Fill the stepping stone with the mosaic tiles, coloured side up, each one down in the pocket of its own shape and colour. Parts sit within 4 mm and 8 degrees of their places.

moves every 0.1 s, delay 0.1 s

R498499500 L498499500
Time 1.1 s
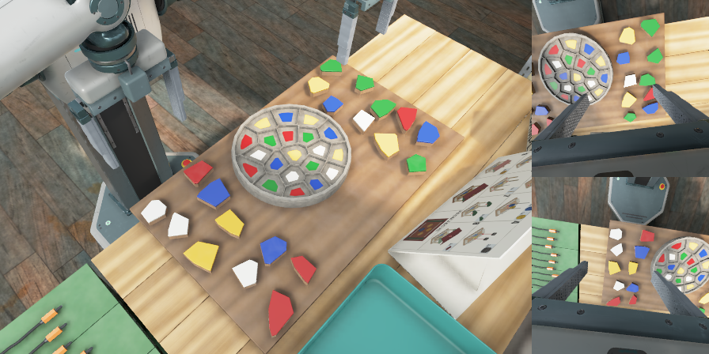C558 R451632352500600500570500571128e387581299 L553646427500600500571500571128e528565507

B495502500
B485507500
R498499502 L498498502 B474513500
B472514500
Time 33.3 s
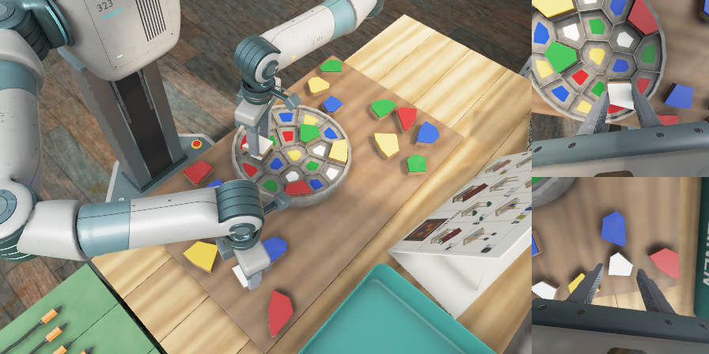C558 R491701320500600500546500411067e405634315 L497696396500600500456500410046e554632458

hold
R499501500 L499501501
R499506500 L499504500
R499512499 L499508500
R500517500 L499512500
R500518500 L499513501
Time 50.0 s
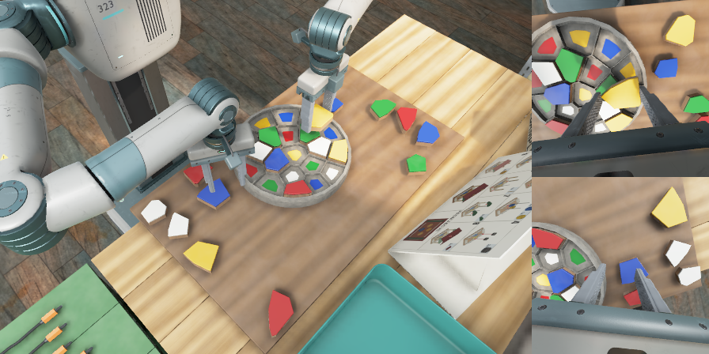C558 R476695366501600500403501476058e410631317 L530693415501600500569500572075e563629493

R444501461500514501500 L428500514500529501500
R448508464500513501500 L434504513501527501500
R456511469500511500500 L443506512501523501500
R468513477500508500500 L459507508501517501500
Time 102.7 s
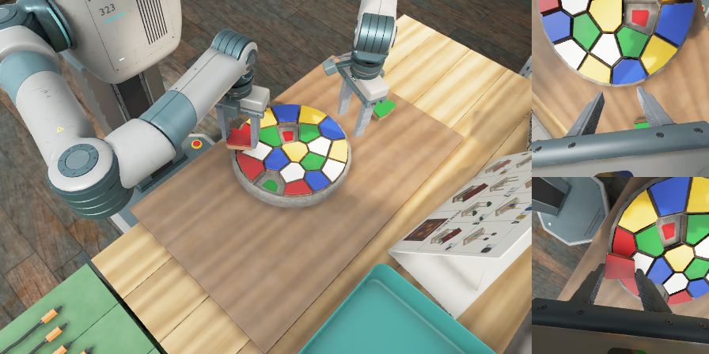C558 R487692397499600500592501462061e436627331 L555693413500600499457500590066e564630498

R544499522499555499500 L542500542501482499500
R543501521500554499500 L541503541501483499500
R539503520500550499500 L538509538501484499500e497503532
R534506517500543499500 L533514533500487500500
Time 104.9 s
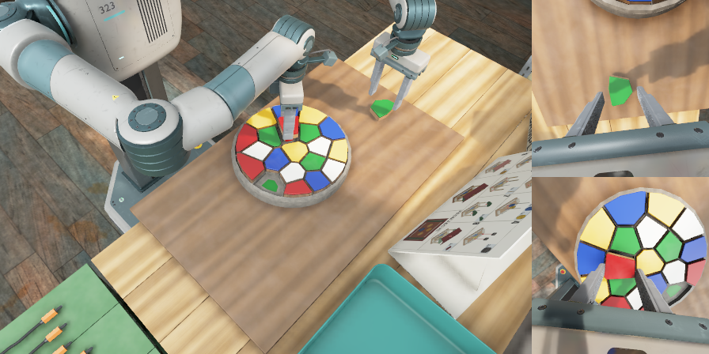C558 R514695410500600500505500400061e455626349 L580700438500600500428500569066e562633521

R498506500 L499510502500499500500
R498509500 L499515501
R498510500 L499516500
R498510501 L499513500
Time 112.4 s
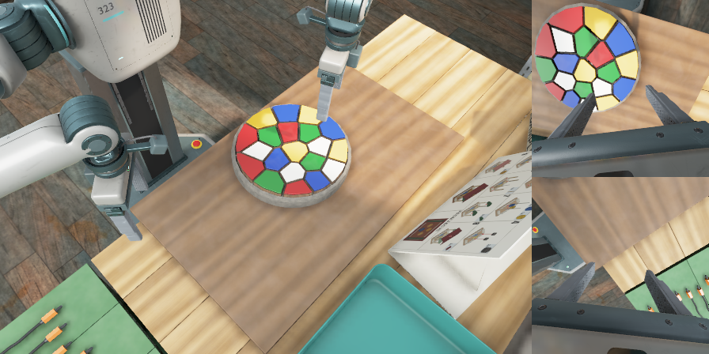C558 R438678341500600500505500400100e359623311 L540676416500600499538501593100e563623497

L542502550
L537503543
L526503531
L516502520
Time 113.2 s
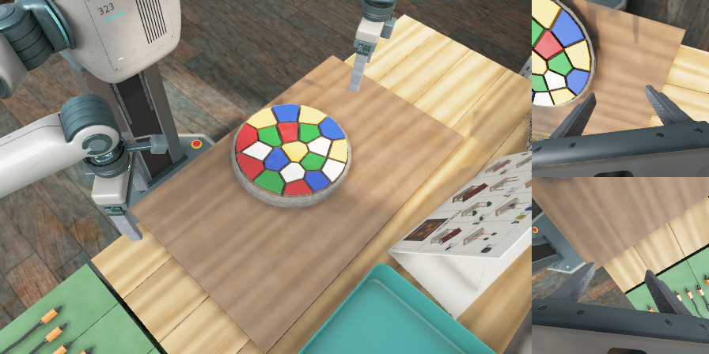C558 R438678341500600500505500400100e359623311 L560678438500600500538500593100e562627522

hold
hold
hold
L498499499
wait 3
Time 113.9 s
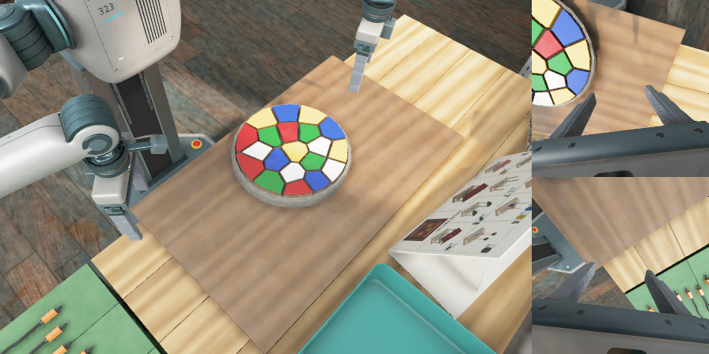C558 R438678341500600500505500400100e359623311 L560678438500600500538500593100e562627521

hold
hold
hold
hold
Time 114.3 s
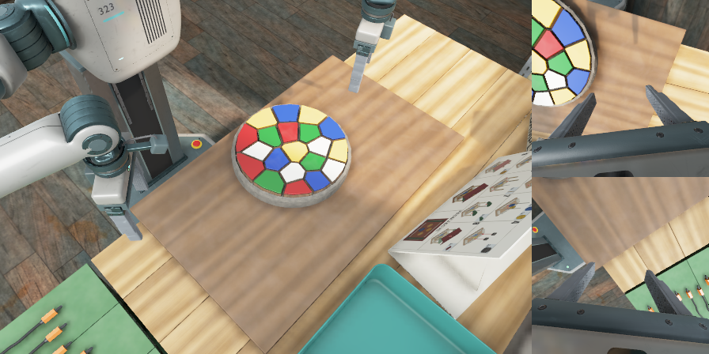C558 R438678341500600500505500400100e359623311 L560678438500600500538500593100e562627521

hold
hold
hold
hold
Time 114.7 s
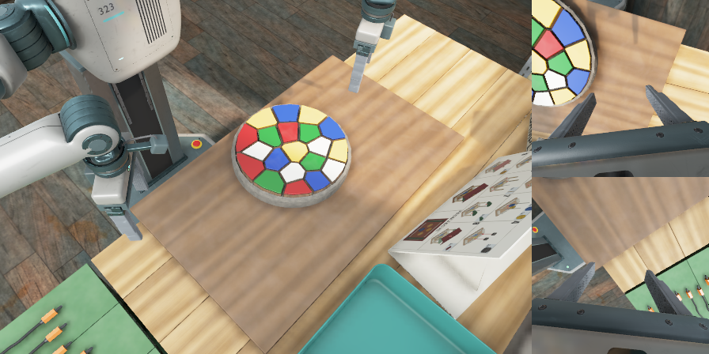C558 R438678341500600500505500400100e359623311 L560678438500600500538500593100e562627521

done
